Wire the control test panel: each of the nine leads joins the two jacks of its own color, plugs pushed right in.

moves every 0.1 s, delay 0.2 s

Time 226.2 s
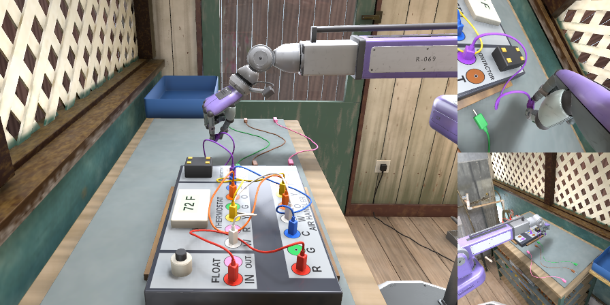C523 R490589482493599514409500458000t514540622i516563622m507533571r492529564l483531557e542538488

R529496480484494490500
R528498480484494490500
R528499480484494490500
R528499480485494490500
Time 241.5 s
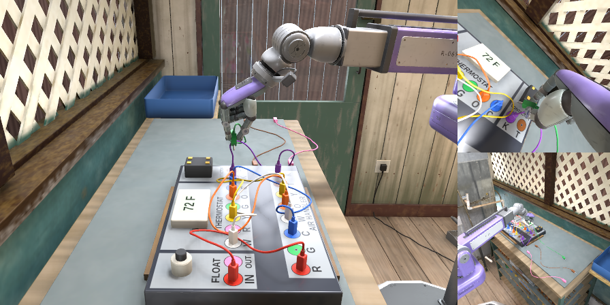C523 R501575444499600508400500496000t516541622i516565623m507533573r492530566l483531559e553526451

R499499474517501500500t500504498i500496499
R499499474516501500500t501505498i501494499
R500500474516500500500t501507497i501493499m499500500
R501500475517500500500t501506498i501495499
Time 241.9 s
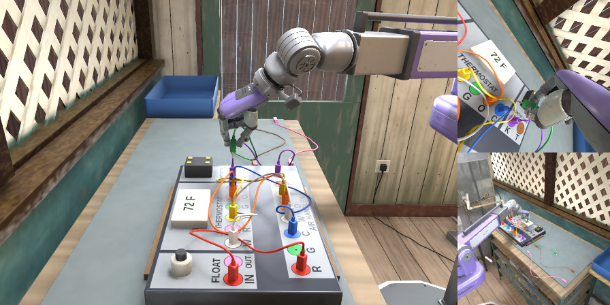C523 R500574433499594533400500498000t516541622i515565622m507533574r492529567l483531560e551527431

R500500475517501500500t500505498m500500501
R500501475516501501500i500495499
R500505477515501500500t500506498i500494499
R501510480513501500500t500505499i500495500m500500499
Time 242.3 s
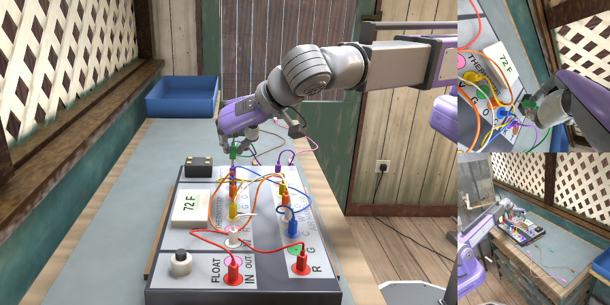C523 R500574423500583555400500499000t517541621i516565622m507533574r492529567l483531560e550531412

R501517485510500500500m499500500
R501522490507500500500t500504499m500500501
R500525495504500500500t501505498i501494499m500500501
R500526499i500496500r499500500l501500502
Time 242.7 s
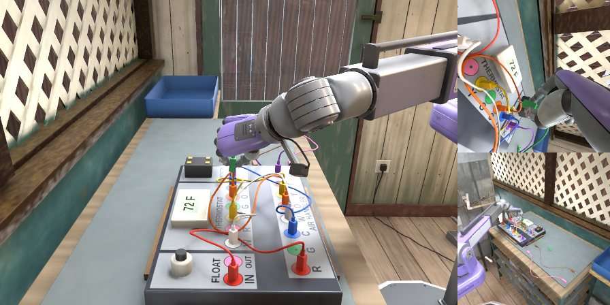C523 R500580414500570571400500500000t517541622i515565623m507533574r492529567l483531560e548542395

R501523500t500505498m500500501
R501516500t499506498i501495499
R501509501
R500504501m500500501
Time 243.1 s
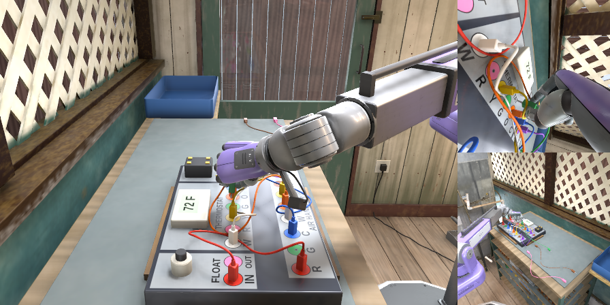C523 R500589412500568573400500500000t517541622i515565623m507533575r492529568l483531561e548550394

hold
hold
hold
hold
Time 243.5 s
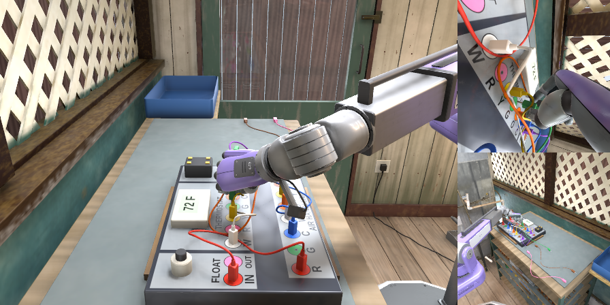C523 R500592412500568573400500500000t516541622i516565622m507533575r492529568l483531561e548552394

R501499502
hold
R501499502
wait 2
R501499501501500500500
R501501501504500500500
R501503501508500500500
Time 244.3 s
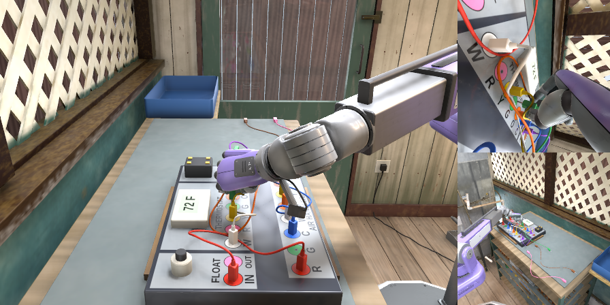C523 R500592413500568573400500500000t516541622i516565623m507533575r492529568l483531561e548552394

R501503501510500500500
R501503501509500500500
R501504501506500500500
R501504502501500500500
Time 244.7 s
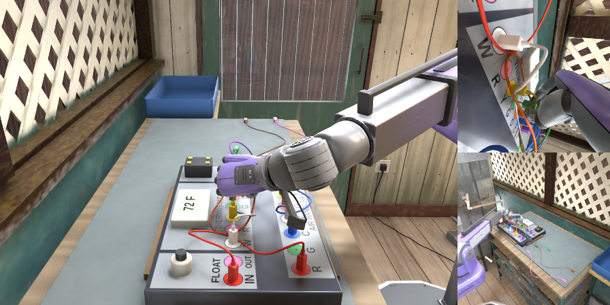C523 R500594413500558581400500500000t516541622i516565623m507533575r492529568l483531561e548557390

R501502503492500500500
R500500503484500500500
R501498504481500500500
R501498504480500500500
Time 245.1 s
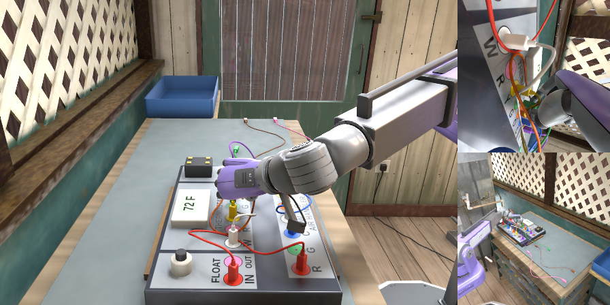C523 R500595413500566575400500500000t515541622i516565623m507533575r492529568l483531561e548555393

R501498504480500500500t501507497i501493499
R501498504480500500500t501506498i501494499
R500499505480500500500t501507498i501492499m500500499r500500498l501500500
R500499504480500501500t501508497i501491498m500500498r500500497l501500499
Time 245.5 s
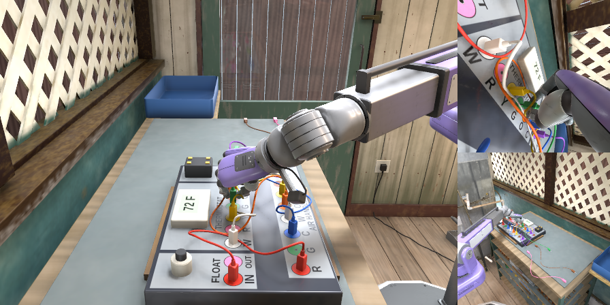C523 R500595414500585553400500500000t515541622i516565623m507533575r492529568l483531561e549548404

R501499504479500501500t501509496i501490498m500499497r500500496l501500498
R501499504481500500500t501510496i501489498m500499497r500500496l501500498
R500499503488500500500t502511495i502488497m500499497r500500496l501501498
R500500502
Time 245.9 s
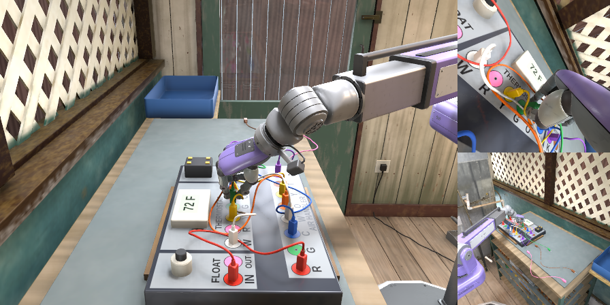C523 R500595414500596530400500500000t515541622i515565623m507533574r492529566l483530559e550545414

Rm500500498
hold
R501500501t502515493i502483496
R502501501500495501500t504528485i505470490m500500502r499500500l501500502
R503502501500490502500t508539473i509457479m500500501
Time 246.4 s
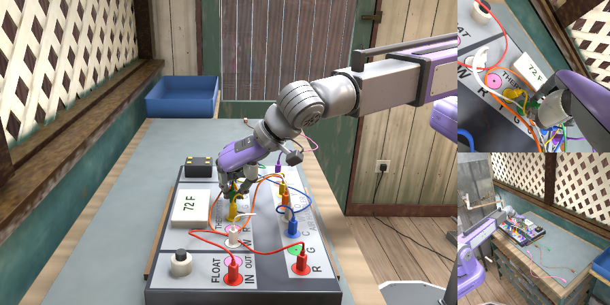C523 R500595414500597523400500500000t515542621i516565622m507533571r492529564l483531557e550544419

R504505501500488503500i509456478r500500499l501500501
R503508502499488502500m500500499
R503509503499488502500t508538473l501500500
R502509503500488501500i509455477m500499499
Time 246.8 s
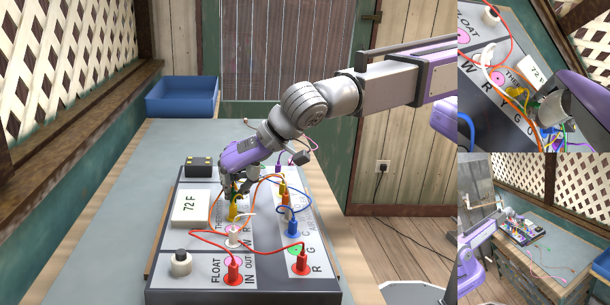C523 R501596414494597523401497489000t514543621i515564623m507533572r492529565l483531558e553545421

R502510502500488500500
R501510503500488499500
R501510503500488499500
R501510504500488499500
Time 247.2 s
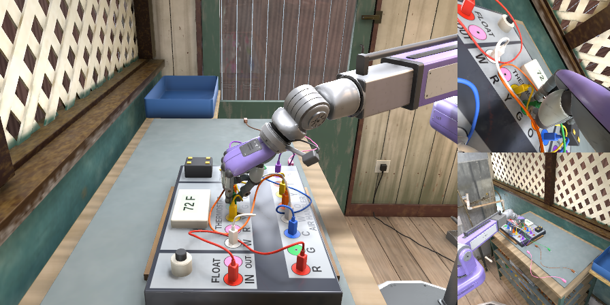C523 R501598414488597521404494471000t513545620i515565623m507533571r492529564l483531557e555547426

R501509504500492499500
hold
hold
R499505502t509534478i508457480m500500499l501500500
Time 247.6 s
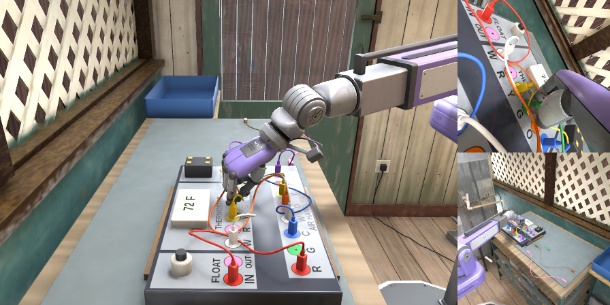C523 R501598414484597518410494457000t512545620i515566623m507533571r492529564l483531557e555548431

R499503502t508528484i506464486
R499500502t507524487i505469489
R499498503t506521489i504473491
R499498502t505519491i503476493
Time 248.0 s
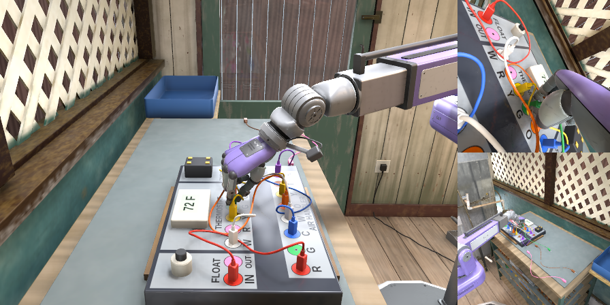C523 R501598414485597518410494457000t512544620i516565623m507533570r492529564l483531557e555547431

Rt504518492i502478494
Rt503517492i500480494
Rt504517493i502481495
Ri502482495
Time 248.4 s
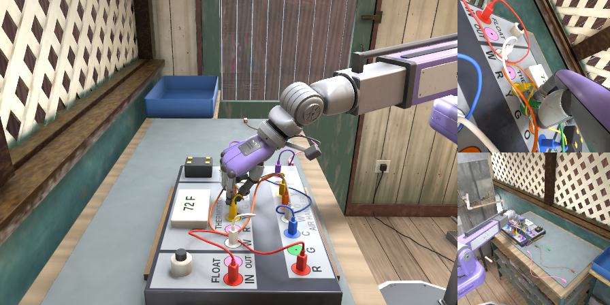C523 R501598415485597519410495457000t514543621i516564623m507533570r492529564l483531557e554547431

Rt503510496i502486497m500500503r499500502l500500502
R500500502t502497499i501495499m500501510r499499506l500501508
Rt501488500i500501500m500502513r499502508l500501512
R501501502t501487500m500501508r500501507
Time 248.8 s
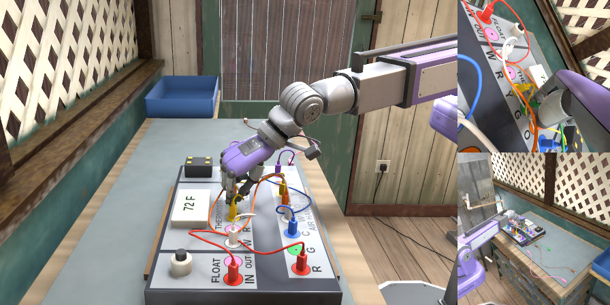C523 R501598415486597519410495457000t514542622i516565623m507533571r492529564l483531557e554547431

Rt500487501i499501500m500501504r500501505l500501506
Rt500489501m499503508r499501505l500501503
Rt499491501m499502507r499502506l500501502
R501498501m499503506r499502506l501501502
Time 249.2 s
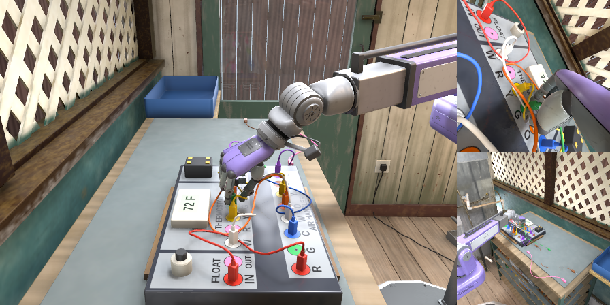C523 R500598415486597519410495457003t516532621i515567623m507534581r492530574l482531568e554547431

R501493501m500503505r500502505l501501502
R502485500
R503474499t499498501i500498500r500500499
R504465499500501500500t499499501m500499499r500499497
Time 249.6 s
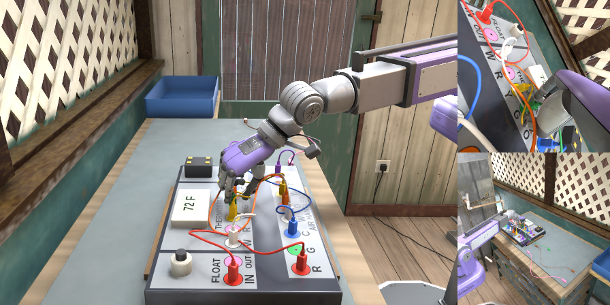C523 R501597415486597519410495457011t516526622i515567623m506537588r491532580l482532570e554546431

R504462505501502499500t499503501m500498497
R503465514502503498500t500503500i500502500r500499498
R502474527503505498500t500503499
R501484538504507499500
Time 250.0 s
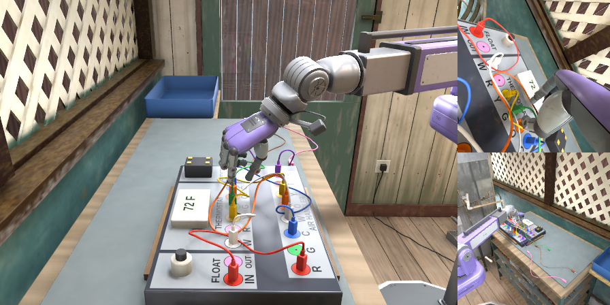C523 R502584415486597519409496458012t515524623i515565623m506537589r491532580l482533571e555535431

R500494546505509500500
R500499551505510500500
R500501553505511501500
R500502553505511501500
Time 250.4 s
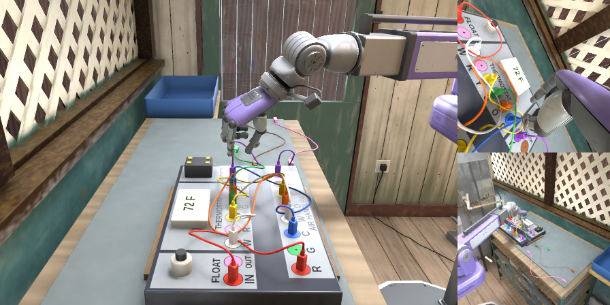C523 R502576430490596526406499467010t515527622i515567623m506536587r491532579l482533570e556528439

R500504553505510501500
R500506553505510501500
R500509552505510501500
R500513552505510501500
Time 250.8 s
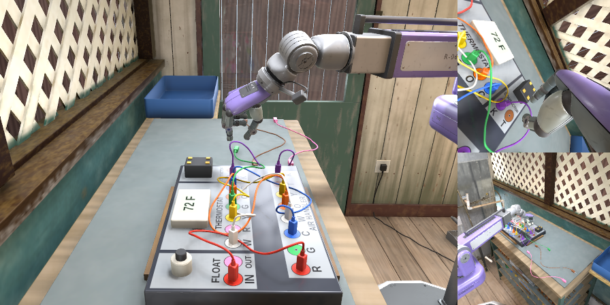C523 R502577453494594533402500482010t515527622i515567623m506536587r491532579l482533570e556530451

R500516552506510500500
R500517552506510500500
R500519552505510500500
R500520551505511500500
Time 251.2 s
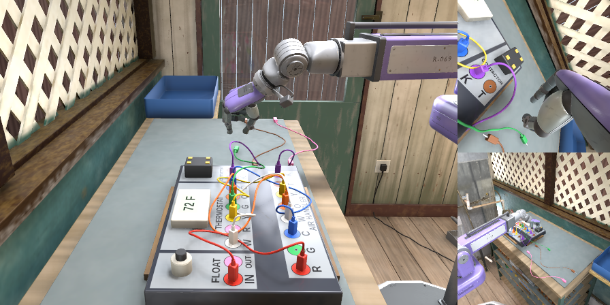C523 R502583475499592540400500497010t515527622i515567623m506536587r491532579l482533570e555535463

R500521548505510500500
R500521544505509500500
R501519535504507500500
R500516525503505500500
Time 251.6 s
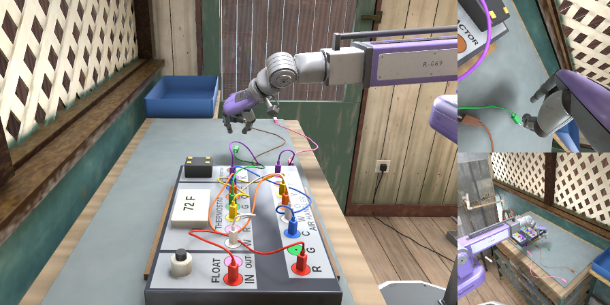C523 R502591497505589546401500512010t515527622i515567623m506536587r491532579l482533570e552543475

R500511514
R500507505
R501503502
hold
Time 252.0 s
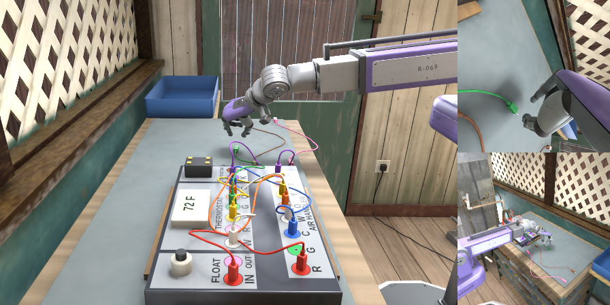C523 R502598508509587549402500519010t515527622i515567623m506536587r491532579l482533570e550549481

hold
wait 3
R501500499
hold
hold
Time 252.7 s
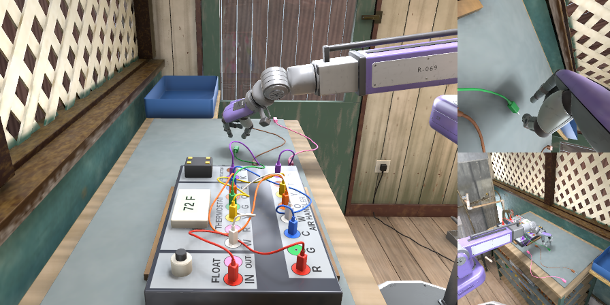C523 R502599509509587549402500519010t515527622i515567623m506536587r491532579l482533570e550550482

R500502500502500499500
R500505500505500499500
R500511500510499498500
R500515499514499497500
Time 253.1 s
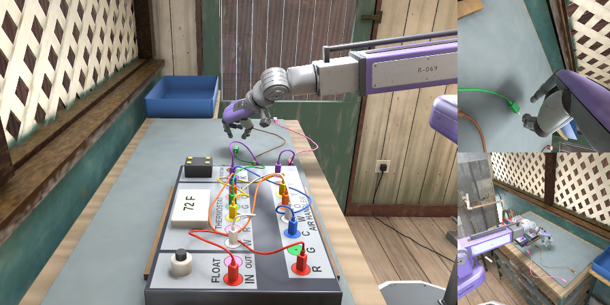C523 R502600508510586550402500519010t515527622i515567623m506536587r491532579l482533570e550551481

R500517499513499497500
R500516499511499498500t500501500i500501500
R500513500507499499500t500504500i500498500
R501510500
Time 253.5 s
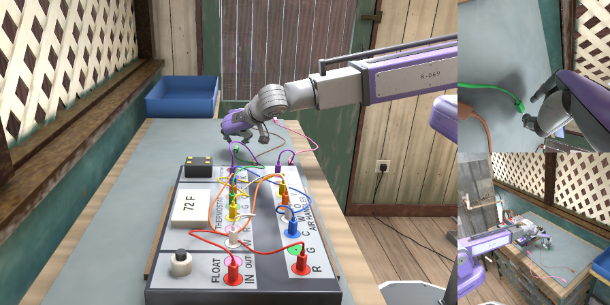C523 R502605508512576564402500518010t515527622i515567623m506536587r491532579l482533570e548559475

R501507500t500504500
R501504500500500500500t500504500i500496499
Rt500504500i501495499
R501500501i501497499
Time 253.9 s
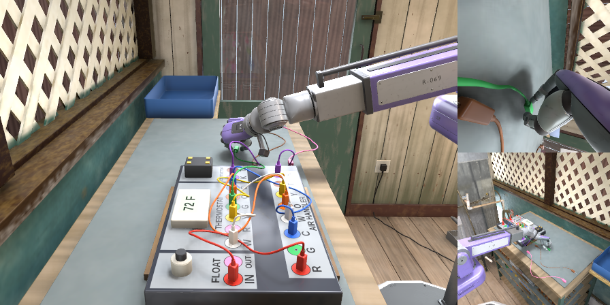C523 R502610508512571569401500517005t515531622i515566623m506536587r491532579l482533570e548565473

Rt501504500i500502500
R500500501t501504500
Rt501504500i499504501
Rt501505500i499503501
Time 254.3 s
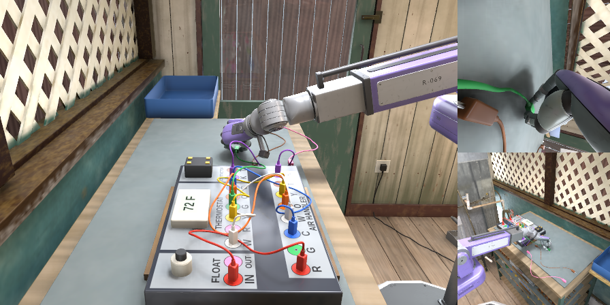C523 R502610508512571569401500517000t514534622i516562622m506536587r491532579l482533570e548565473

Rt501506500
Rt501506500i500497500
Rt502507499i501495499
Rt502507499i501495499
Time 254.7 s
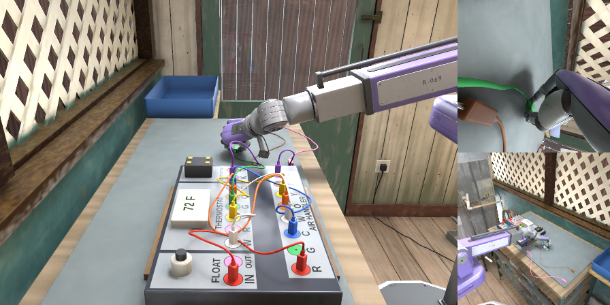C523 R502610508512571569401500517000t513536623i515567623m506536587r491532579l482533570e548565473

Rt502505499
Rt502507497i500499500m500499499r500499498
Rt503511495i501495499m500498496r500499496l500499498
Rt503515493i501491498l501499496
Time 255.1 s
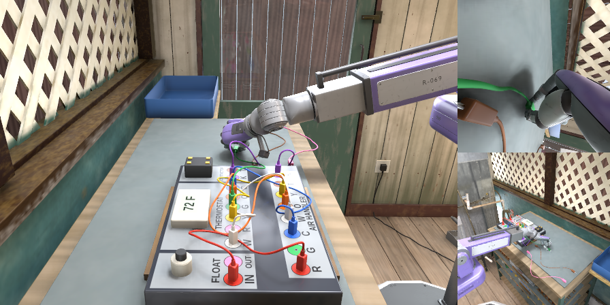C523 R502610508512571569401500517000t513537624i516563622m506537588r491532579l482533570e548565473

Ri501490498m500498496r500499496
Rt502510497i500493499m500498496r500499496l502499496
Rt502505498i500497499m501498496r500499496l501499496
Rm501498496r500499496
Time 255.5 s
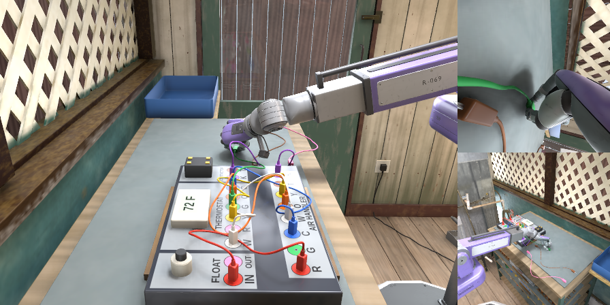C523 R502610508512571569401500517000t514540622i516563622m506536585r491531576l483532567e548565473

R501498501m500498496r500499496l500500497
R501495501499500500500m500498496r500499496
R501491501498499500500t501505499m500498496
R501485500496497501500t500505499m500499496r500500497
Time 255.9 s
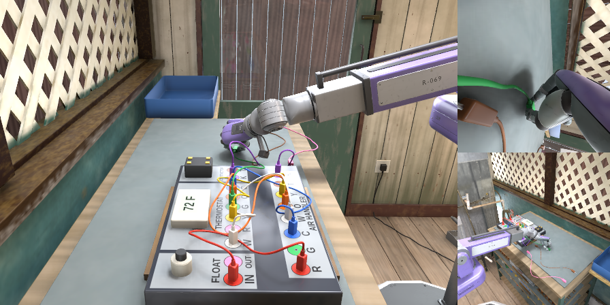C523 R502610508512571569401500517000t514539622i516564622m507535583r491530572l483531563e548565473

R501479498494496501500
R502474493492496501500
R504472486491496501500
R505473477491495501500m500499498l501500501
